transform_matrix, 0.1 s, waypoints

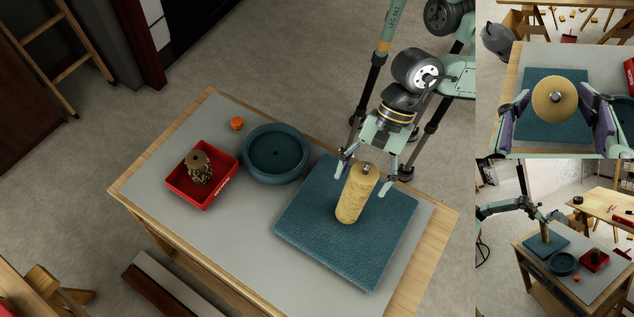R 790 -113 230, 52 -10 -85, -19 -98 0, 82. Camera 1209 -169 922, -46 -26 -85, -38 92 -8
matrix: 0.835 -0.193 0.516 0.790 -0.163 -0.981 -0.104 -0.113 0.526 0.003 -0.851 0.230; gripper: 0.082

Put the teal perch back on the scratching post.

matrix: 0.835 -0.194 0.515 0.771 -0.163 -0.981 -0.104 -0.109 0.525 0.003 -0.851 0.256
